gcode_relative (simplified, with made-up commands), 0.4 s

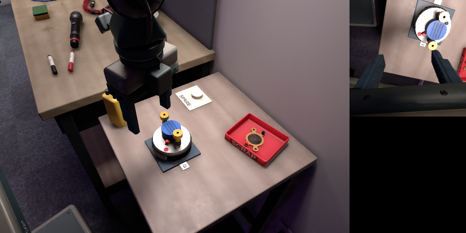R 449 -123 187, 1 0 -100, 99 14 1, 70. Base. Camera 281 -396 511, 44 53 -73, 75 -66 -2

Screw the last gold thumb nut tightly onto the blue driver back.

G91 G1 X-1.0 Y-0.2 Z0.7
